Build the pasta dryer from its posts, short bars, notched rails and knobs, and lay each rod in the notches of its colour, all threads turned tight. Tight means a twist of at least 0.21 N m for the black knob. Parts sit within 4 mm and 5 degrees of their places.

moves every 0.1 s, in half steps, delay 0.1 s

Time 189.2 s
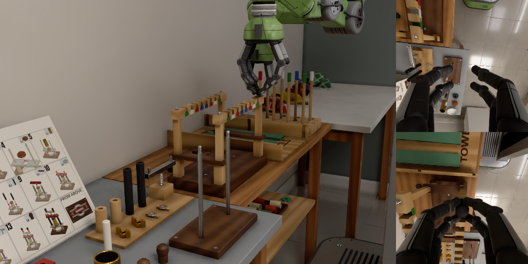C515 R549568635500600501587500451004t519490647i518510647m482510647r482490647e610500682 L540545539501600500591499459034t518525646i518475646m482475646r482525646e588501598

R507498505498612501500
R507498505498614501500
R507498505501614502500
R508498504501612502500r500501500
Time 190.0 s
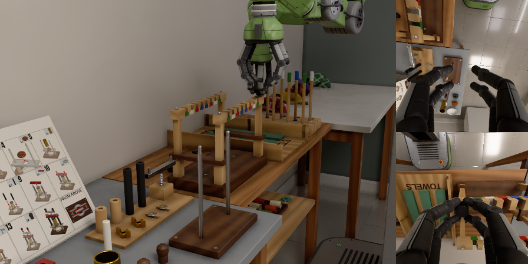C515 R549569635500600501444501417004t519490647i518510647m482510647r482490647e611501682 L540545539501600500591499459034t518525646i518475646m482475646r482525646e588501598

R505498503501606502500
R505498503501568502500
hold
R507498502498504501500
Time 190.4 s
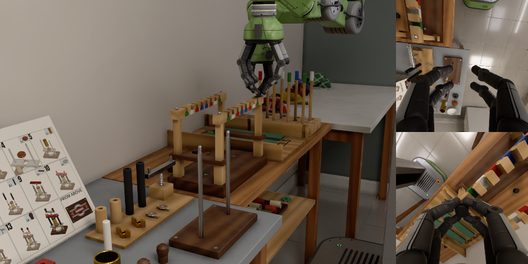C515 R549569635500600502404501473004t519490647i518510647m482510647r482490647e610499682 L540545539501600500591499459034t518525646i518475646m482475646r482525646e588501598

hold
R507498505
Rt499500500r500499500
hold
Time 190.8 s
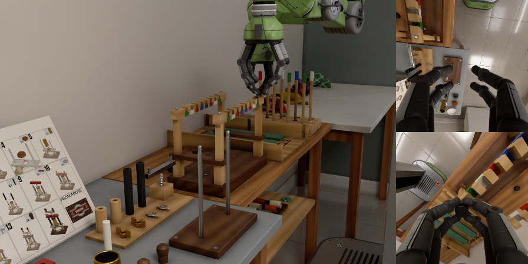C515 R549569635500600501403500475004t519490647i518510647m482510647r482490647e611501682 L540545539500600500591499459034t518525646i518475646m482475646r482525646e588501598

Rt499497500i500503499m500502500r500497500
Rt500491500i500510499m500509500r500491500
R505496503500498500500t500487499i500512499m500513499r500487499
R505496503500492500500t500491500i500508501m500509500r500491500
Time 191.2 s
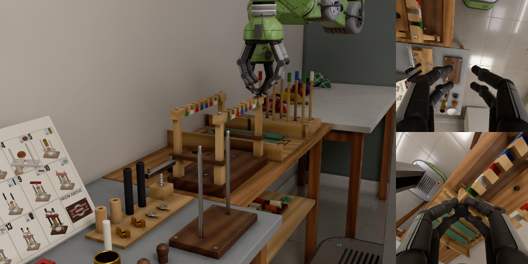C515 R549569635500600501403500475015t518484647i518515646m482515647r482485647e611501682 L540545539501600500591499459034t518525646i518475646m482475646r482525646e588501598

R505496503500482500500t500497500m500504500r500496500
R508498504500448500500t500501500
R508498504500412500500r500501500
R508500504499392498500
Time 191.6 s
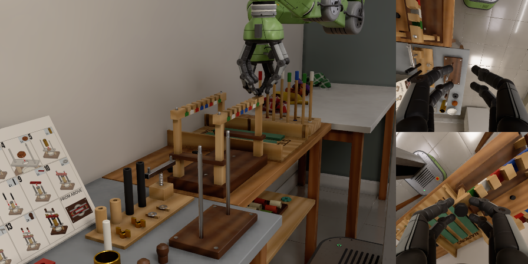C515 R549569635500600501413501450026t518479646i518521647m482521646r482479646e610500682 L540545539501600500591499459034t518525646i518475646m482475646r482525646e588501598

R505496503499388498500
R507496505500390500500
R507496505500390500500
R507498502500390500500
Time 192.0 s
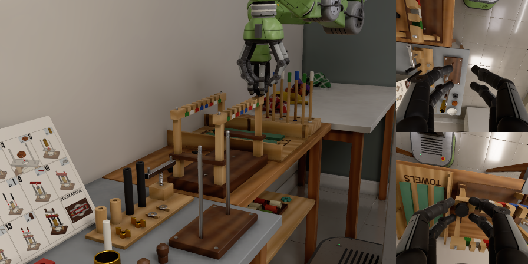C515 R549569635500600501476501403026t518479646i518521647m482521646r482480646e611501683 L540545539501600500591499459034t518525646i518475646m482475646r482525646e588501598

R505498503502390499500
R508498504502388499500e499492498
R508496504499390498500e500502500
R508498504499390498500e500500500
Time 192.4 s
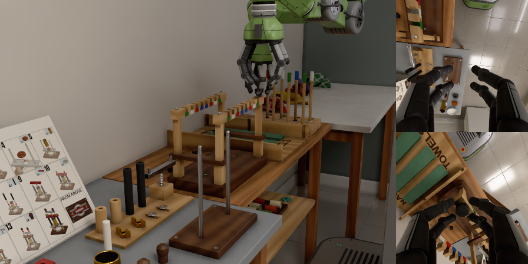C515 R550569635500600501554501416026t518479646i518521647m482521646r482480646e610499682 L540545539501600500591499459034t518525646i518475646m482475646r482525646e588501598

R504496505500390500500e500492500
R507498505500390500500
R507498502500390500500e499494498
R507496502500390500500
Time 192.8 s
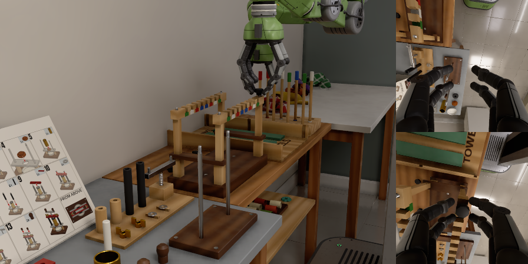C515 R549569635500600501598500480026t518479646i518521647m482521646r482480646e611500683 L540545539501600500591499459034t518525646i518475646m482475646r482525646e588501598

R505496503500390500500e498492497
R507498505502390499500e499492498
R505496503499390498500e499492498
R507496502499390498500
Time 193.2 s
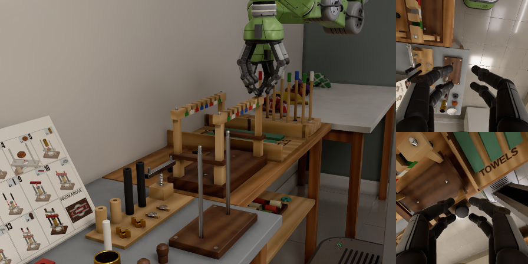C515 R549569635500600501582499557026t518479646i518521647m482521646r482480646e611500682 L540545539501600500591499459034t518525646i518475646m482475646r482525646e588501598

R505496503500390500500
R507498505500388500500
R507498505500388500500t500502500i500497500m500498500r500502500e499492498
R505498503500390500500t500503499i500494498m500495499r500504499e498492497
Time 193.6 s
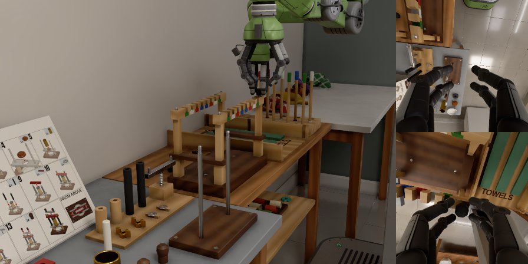C515 R549568635500600501515499599025t518479646i518521647m482521646r482480646e611499682 L540545539501600500591499459034t518525646i518475646m482475646r482525646e588501598

R507498502499390498500t500509497i500486495m500486496r500513496
R505498503499390498500t500503500i500497500m500497500r500503500
R505496503500396500500t500503500i500495499m500495499r500505499
R507496505500434500500t500510496i500485494m500486494r500514494
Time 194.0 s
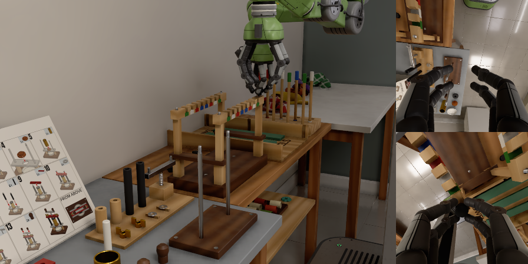C515 R549568635500600501440499580011t518485645i518512645m482513645r482487645e610497682 L540545539501600500591499459034t518525646i518475646m482475646r482525646e588501598

Rt500501501i500499501m500499501r500501501
R507498505500500500500t500500502i500502503m500501503r500498503
R507498502500514500500t500494503i500503504m500502504r500498504
R507498502500550500500t500505498i500493497m500493497r500507497
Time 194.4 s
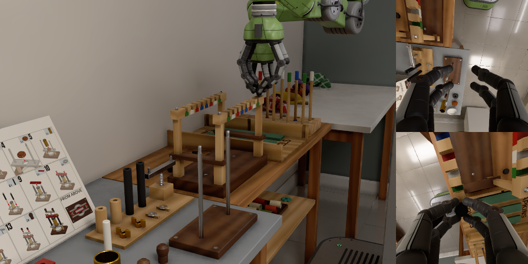C515 R549568635500600501427499568006t518487646i518509646m482510646r482489646e610496682 L540545539500600500591499459034t518525646i518475646m482475646r482525646e588501598

R505498503501588502500t500516492i500478488m500478488r500522488
R505498503500606503500t500522489i500471482m500471482r500529482
R507496502500610503500
R508494504500610503500t500516492i500477486m500477486r500524486
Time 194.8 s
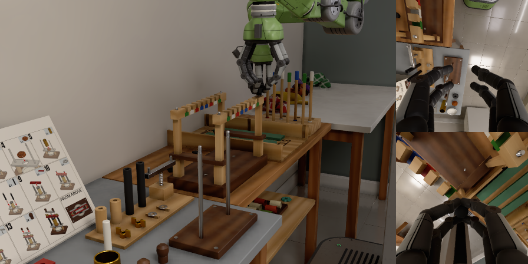C515 R549569635500600501480499598000t518493644i518503643m482505643r482494644e610498682 L540545539501600500591499459034t518525646i518475646m482475646r482525646e588501598

R505494503501610502500t500515492i500479487m500478487r500523487
R505496503500610500500t500496503i500506503m500505503r500496503
R505496503500610503500t500498502i500500501m500500501r500501501
R507496505500610503500t500506497i500490495m500489495r500511495
